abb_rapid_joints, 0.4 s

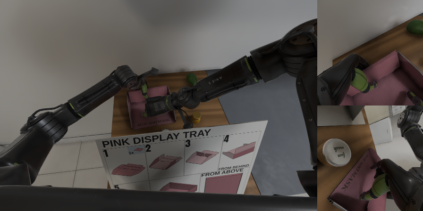R joints 99 15 -137 104 -13 -10 63, 437 40 24, 50 16 -85, -32 95 -1, 60, tips 16 -5 124, 15 98 126, 6 44 74, -10 40 66, -22 39 59. L joints 46 27 -57 93 35 -74 65, 533 74 20, -13 -29 -95, -98 -11 17, 32, tips 15 -16 124, 17 -64 125, 4 -61 124, -12 -62 121, -28 -66 109. Torso joints 458. Base. Head 2 56. Camera 94 3 575, 56 2 -83, 3 -100 0
T_ROB_R: MoveAbsJ [98.7,15.5,-137.2,104.2,-12.8,-9.5,62.7], vmax, fine, tool0;
T_ROB_R: g_MoveTo 60.5;
T_ROB_R: Set_thumb [15.5,-4.7,124.4];
T_ROB_R: Set_index [15.3,98.0,125.7];
T_ROB_R: Set_middle [6.1,43.7,74.2];
T_ROB_R: Set_ring [-9.5,40.4,65.5];
T_ROB_R: Set_little [-21.7,38.7,59.1];
T_ROB_L: MoveAbsJ [46.3,27.1,-56.8,93.1,35.2,-73.5,65.4], vmax, fine, tool0;
T_ROB_L: g_MoveTo 32.2;
T_ROB_L: Set_thumb [15.0,-15.7,123.9];
T_ROB_L: Set_index [16.7,-64.3,124.7];
T_ROB_L: Set_middle [3.8,-61.5,123.9];
T_ROB_L: Set_ring [-11.9,-62.3,120.7];
T_ROB_L: Set_little [-27.7,-65.7,109.2];
Set_torso [457.9];
Set_base [0.0,0.0,0.0];
Set_head [2.0,55.7];

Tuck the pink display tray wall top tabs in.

T_ROB_R: MoveAbsJ [93.4,16.9,-133.1,95.5,-17.4,0.4,58.6], vmax, fine, tool0;
T_ROB_R: g_MoveTo 61.6;
T_ROB_R: Set_thumb [15.2,-4.7,124.6];
T_ROB_R: Set_index [15.7,98.0,125.6];
T_ROB_R: Set_middle [6.1,43.7,74.4];
T_ROB_R: Set_ring [-9.5,40.4,65.7];
T_ROB_R: Set_little [-21.5,38.7,59.2];
T_ROB_L: MoveAbsJ [46.3,27.3,-57.3,93.2,35.1,-73.1,65.7], vmax, fine, tool0;
T_ROB_L: g_MoveTo 26.4;
T_ROB_L: Set_thumb [15.0,-22.6,124.9];
T_ROB_L: Set_index [21.2,-65.4,124.9];
T_ROB_L: Set_middle [3.9,-62.1,124.9];
T_ROB_L: Set_ring [-12.1,-65.2,121.9];
T_ROB_L: Set_little [-27.7,-60.7,109.2];
Set_base [-0.2,-0.1,0.0];
